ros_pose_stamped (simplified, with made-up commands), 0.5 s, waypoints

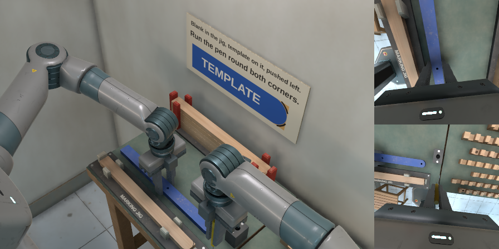R 480 -57 935, -3 0 -100, 0 -100 0, 12. L 539 205 815, 0 1 -100, 100 1 0, 33. Base. Camera 86 -416 1861, 46 52 -72, 75 -66 -1
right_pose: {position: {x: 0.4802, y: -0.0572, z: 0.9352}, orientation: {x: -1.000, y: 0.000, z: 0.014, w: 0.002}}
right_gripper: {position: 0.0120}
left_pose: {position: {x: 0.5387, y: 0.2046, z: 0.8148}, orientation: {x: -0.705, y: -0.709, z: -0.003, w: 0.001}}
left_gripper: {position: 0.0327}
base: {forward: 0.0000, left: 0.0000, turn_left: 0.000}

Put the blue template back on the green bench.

right_pose: {position: {x: 0.4804, y: -0.0571, z: 0.9350}, orientation: {x: -1.000, y: 0.000, z: 0.014, w: 0.002}}
right_gripper: {position: 0.0003}
left_pose: {position: {x: 0.5384, y: 0.2049, z: 0.8168}, orientation: {x: -0.705, y: -0.709, z: -0.002, w: 0.001}}
left_gripper: {position: 0.0437}
